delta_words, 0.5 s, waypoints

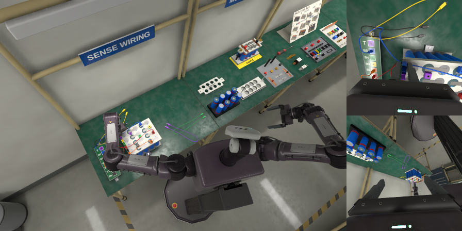R 665 1115 518, -66 74 9, -13 0 -99, 110. L -286 1394 486, 0 100 0, 84 0 54, 18. Base. Camera 1560, 6 91 42, 100 -7 0

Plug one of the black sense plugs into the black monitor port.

R right 0 L left 3 up 6 away 5 tipaway 0
